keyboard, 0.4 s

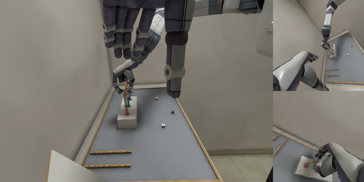R -65 221 534, 1 100 0, -97 1 23, 25, tips 14 27 124, 24 66 125, 6 67 125, -10 41 63, -22 40 57. L 16 45 198, -11 97 23, 39 26 -88, 96, tips 15 12 123, 21 -106 124, 4 -106 125, -13 -107 122, -28 -104 102. Base. Camera 408, -3 39 92, 100 7 0

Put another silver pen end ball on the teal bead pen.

R> r6 w1 x1 ring 1 -1 2
